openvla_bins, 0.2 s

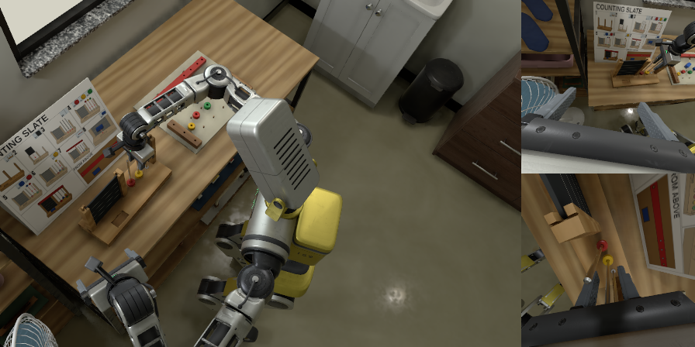R -393 -37 1409, -20 46 87, -75 -64 16, 34. L -351 217 1007, -54 -14 83, 76 -51 41, 110. Base. Camera 2232, 18 -44 -88

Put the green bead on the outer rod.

131 121 114 128 128 128 78 128 128 128 128 128 128 255 128 128 128
